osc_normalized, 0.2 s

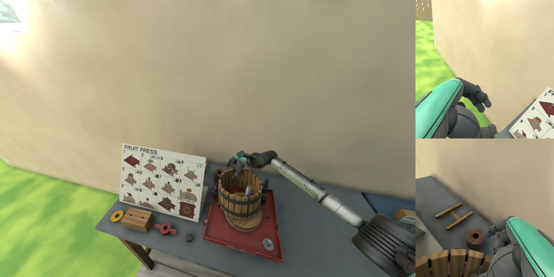R 558 -154 130, -7 42 -91, 99 11 -3, 46, tips 15 8 125, 15 94 125, 6 44 74, -10 40 66, -21 39 60. L 285 523 350, 58 -49 -65, -64 -77 1, 28, tips 15 -25 124, 24 -68 126, 6 -68 125, -10 -40 66, -22 -39 59. Base. Camera 92 -6 675, 81 -5 -58, -6 -100 0

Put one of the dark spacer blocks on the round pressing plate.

[-0.012, 0.005, 0.052, -0.068, 0.001, 0.045, 0.12, 0.000, -0.018, 0.000, 0.000, 0.000, 0.000, 0.000, 0.000, 0.000, 0.000, 0.000, 0.000, 0.000, 0.000, 0.000, 0.000, 0.000, 0.000, 0.000, 0.000, 0.000, 0.41, 0.000, 0.000, 0.000, 0.000, 0.000, 0.000, 0.000, 0.000, 0.000, 0.000, 0.000, 0.000, 0.000, 0.000, 0.000, 0.000, 0.000, 0.000]
